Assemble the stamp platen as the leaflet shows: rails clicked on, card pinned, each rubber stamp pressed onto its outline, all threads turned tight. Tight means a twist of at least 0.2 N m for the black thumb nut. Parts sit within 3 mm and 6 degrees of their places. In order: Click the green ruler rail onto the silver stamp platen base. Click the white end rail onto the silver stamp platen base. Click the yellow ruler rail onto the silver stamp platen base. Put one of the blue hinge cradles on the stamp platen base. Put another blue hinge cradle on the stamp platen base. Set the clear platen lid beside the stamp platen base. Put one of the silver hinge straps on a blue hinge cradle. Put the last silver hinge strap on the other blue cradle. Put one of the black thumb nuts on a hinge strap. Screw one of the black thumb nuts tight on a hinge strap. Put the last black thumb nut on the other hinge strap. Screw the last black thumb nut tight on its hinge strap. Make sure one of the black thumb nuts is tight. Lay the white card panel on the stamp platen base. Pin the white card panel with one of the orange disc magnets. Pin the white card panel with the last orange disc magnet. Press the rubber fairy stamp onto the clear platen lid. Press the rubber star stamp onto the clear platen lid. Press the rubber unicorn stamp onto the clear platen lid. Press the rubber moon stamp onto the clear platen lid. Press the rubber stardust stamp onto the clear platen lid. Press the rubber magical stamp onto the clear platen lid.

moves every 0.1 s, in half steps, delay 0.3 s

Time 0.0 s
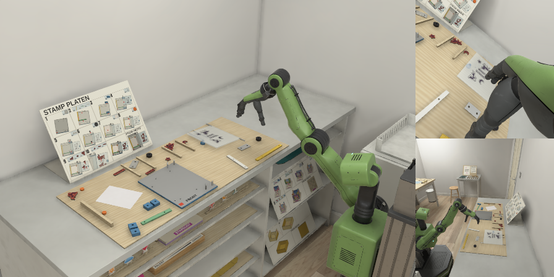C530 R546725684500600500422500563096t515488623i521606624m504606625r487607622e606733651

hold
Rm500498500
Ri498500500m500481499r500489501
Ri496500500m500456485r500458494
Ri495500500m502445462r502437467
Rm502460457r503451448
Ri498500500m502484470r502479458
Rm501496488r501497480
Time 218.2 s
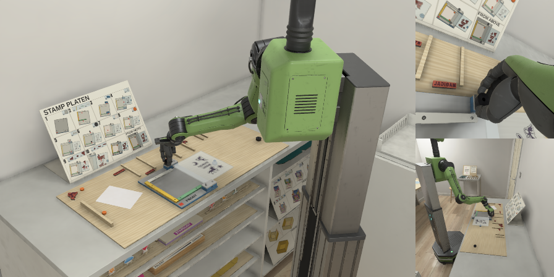C530 R463758655499600498482501598018t514530624i524564625m506563624r490541561e538690629

R499498502505596495500
R500498500512594497500
R500498500514584498500
R500500500514572498500
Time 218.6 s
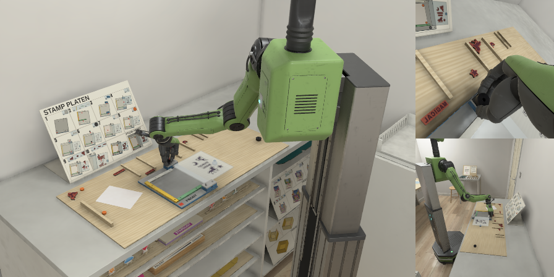C530 R462758655500600498560502580018t514530624i524563625m506563624r489542556e518690621

R500498500512562497500
R500498500508540498500
R500498500504516499500t505515496i499492498r500501499
R502498501
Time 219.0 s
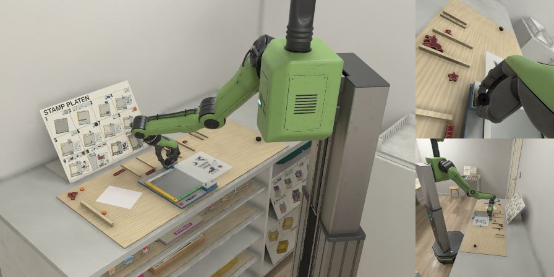C530 R462758655503600508593494535018t513531624i523564625m506564624r489542556e499682616

hold
Rt504513497i499493498
R501498502500496500500t501506498i499497499m500498499
R502496499502492501500t499500500i500501500m500501500
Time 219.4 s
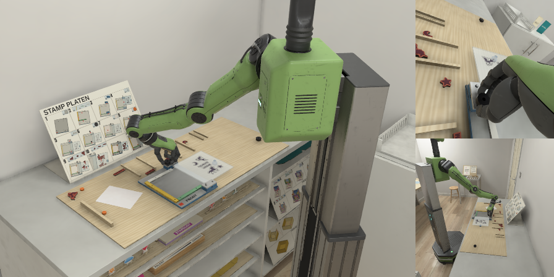C530 R462758655504600509596494528018t514531624i524564625m506564624r489543555e496680615

R502496499501482502500t500498500i500502500m500502500
R502498501497470503500t500497500i500503500m500503500
R502500501488444501500m500503500
R502500501481420499500i500502500
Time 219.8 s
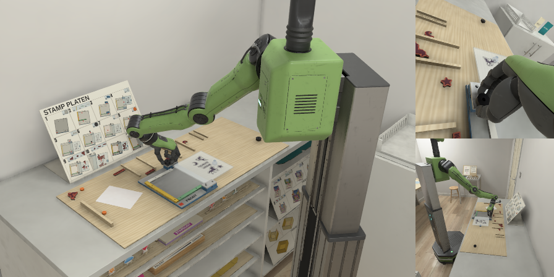C530 R462758655503599510594494532021t514529624i524565625m506565625r489543555e500683616

R503500503484406500500t500499500m500500501r500499502
R501500502490404501500t501498500i500501500r500499505
R502502499495404504500r500499505
R499502498500404506500r500499504
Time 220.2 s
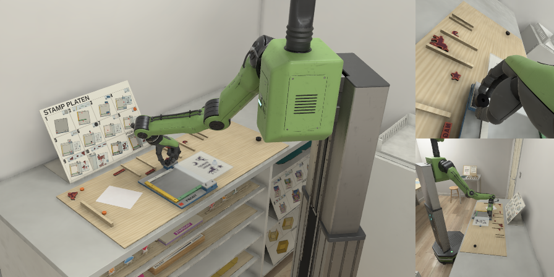C530 R463757655500600499562501578026t514527624i524568625m506568625r490543556e517690621

R501500496505402503500m500501500r500498504
R499500496508402498500r500498504
R499502496511404495500r500499504
R499502496517404493500
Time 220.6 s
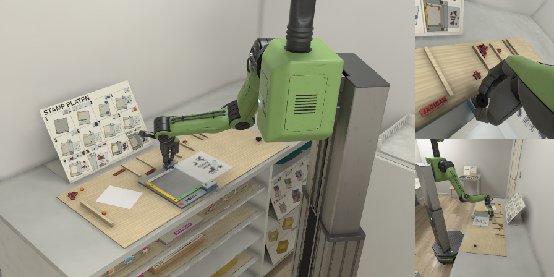C530 R463757655499600497503503600028t514525624i524568625m506568625r490542561e538690629

R499502496521404492500
R501502496524408496500
R503502497516438498500
R502502499506474500500
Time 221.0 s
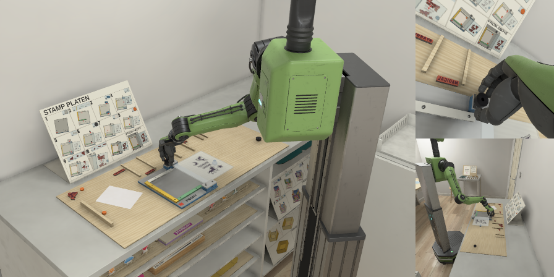C530 R463757655503600509435495576028t514525624i524569625m506568625r490540566e549685636

hold
R500502500
hold
hold
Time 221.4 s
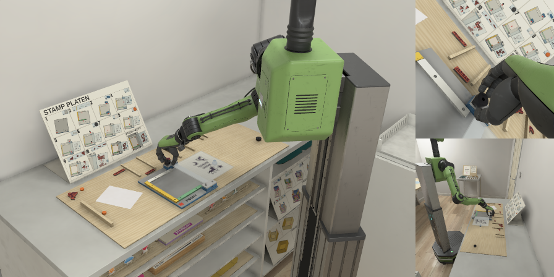C530 R463757655499598519412491546028t514525624i524569625m506569625r490540566e553682639

hold
hold
hold
R500502500499502498500t501504501i500495500m500495500
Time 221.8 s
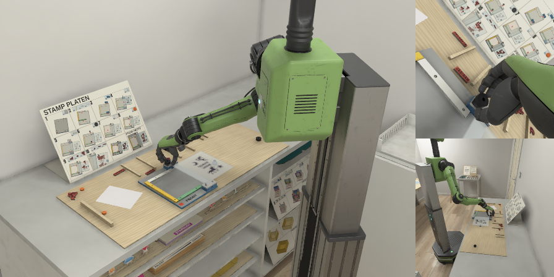C530 R463758655499598518412491546028t514525624i524569625m506569625r490540566e553682639

R498504501499504498500
R498502501499506498500t500504500i500494500m500495500
R500500500498508501500t500505500i499500500m500500499
R500498500496516501500t500503499i499497499m500498499
R501498502492530500500t501509497i499494498m500495498r500500499
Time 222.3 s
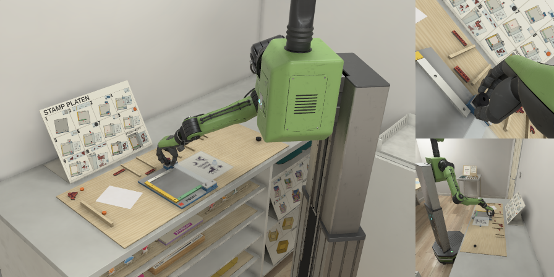C530 R463758655501598518413491548022t515528625i524566626m506565626r490540566e552683638

R499498502485558504500t502514495i499490497m500491497r501500497
R499498502479584508500t502514496m500493498
R499498504481594507500t502514496r500500497
R501498502486598508500t502516496i498491498m500494498r500500497
